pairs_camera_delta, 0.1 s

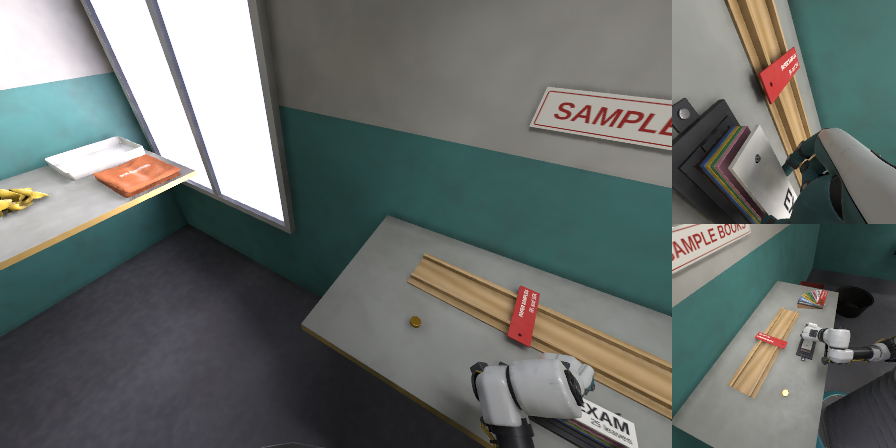R 450 345 526, 49 82 30, 54 -55 64, 29, tips 15 16 124, 15 75 125, 6 45 63, -10 42 56, -22 42 51. Base. Camera 662, 0 -77 -64

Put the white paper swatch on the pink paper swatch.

position x=+0 y=+4 z=+4 grip=-15 thumb thumb_x=+1 thumb_y=+18 thumb_z=-3 index index_x=+2 index_y=-17 index_z=-3 middle middle_x=+0 middle_y=+0 middle_z=+0 ring ring_x=+0 ring_y=+0 ring_z=+0 little little_x=+0 little_y=+0 little_z=+0 | base forward=+0 left=+0 turn_left=+0.0
